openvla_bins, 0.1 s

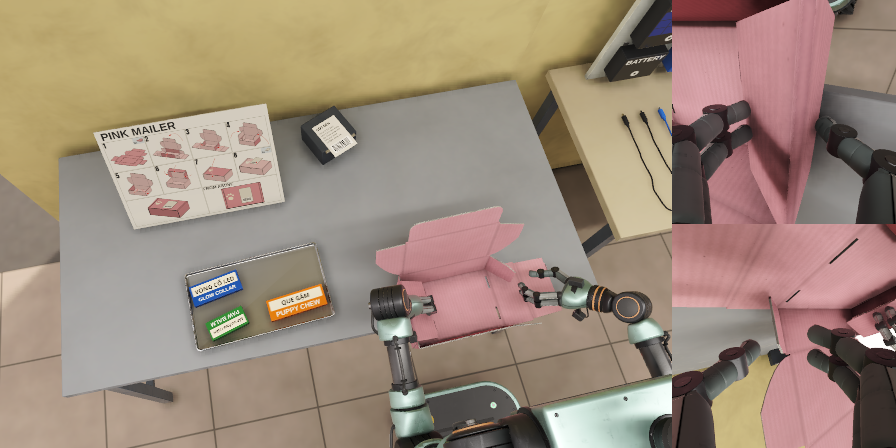R 486 145 1350, -72 -16 67, -61 60 -52, 40, tips 0 -29 145, 12 28 147, -12 28 147. L 196 221 1356, 35 23 91, -91 32 27, 54, tips 0 36 145, 12 -35 146, -12 -35 146. Base. Camera 2185, 1 -38 -93

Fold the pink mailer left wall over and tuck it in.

130 129 128 118 124 137 81 128 128 128 128 128 128 128 128 128 128 128 128 128 128 128 79 128 128 128 128 128 128 128 128 128 128 128 128
